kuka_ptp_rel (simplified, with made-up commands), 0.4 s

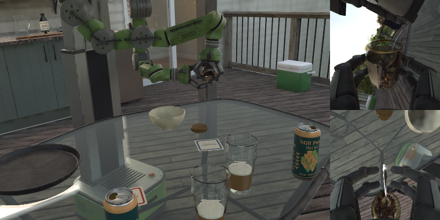R joints -33 40 42 24 117 148 -55, 550 96 153, -9 -10 -99, -89 -45 12, 22, tips 18 -19 131, 18 19 131, -18 19 131, -18 -19 131. L joints -35 -38 44 89 72 84 -98, 498 197 151, 81 58 -7, 18 -36 -91, 66, tips 19 41 146, 18 -41 146, -18 -42 146, -18 40 146. Torso joints 606. Camera 1283 -1107 518, -60 73 -33, 78 62 -5

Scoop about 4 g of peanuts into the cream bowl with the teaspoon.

R: GRIP(22.5)
L: GRIP(51.5)
